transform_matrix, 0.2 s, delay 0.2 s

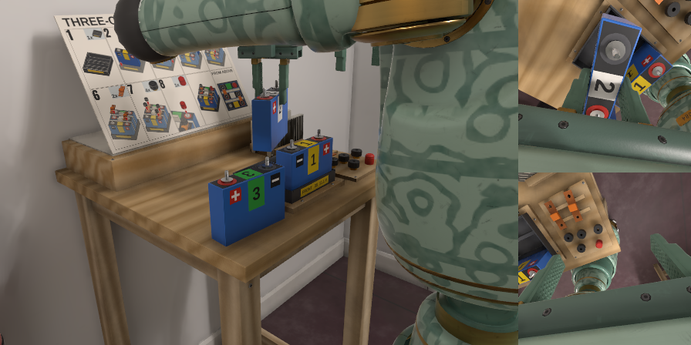R 370 -245 218, 1 0 -100, -17 -98 0, 110. L 414 6 177, 0 0 -100, -91 -42 0, 36. Base. Camera -107 615 336, 63 -69 -36, -74 -67 -2
right matrix: 0.985 -0.174 0.006 0.370 -0.174 -0.985 -0.002 -0.245 0.007 0.001 -1.000 0.218; gripper: 0.110
left matrix: 0.421 -0.907 0.003 0.414 -0.907 -0.421 -0.001 0.006 0.002 -0.002 -1.000 0.177; gripper: 0.036
base: 0.000 0.000 0.000

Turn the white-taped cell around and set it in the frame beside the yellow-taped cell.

right matrix: 0.985 -0.174 0.008 0.370 -0.174 -0.985 -0.003 -0.245 0.008 0.001 -1.000 0.218
left matrix: -0.002 -1.000 -0.004 0.387 -1.000 0.002 -0.002 0.003 0.002 0.004 -1.000 0.146; gripper: 0.000
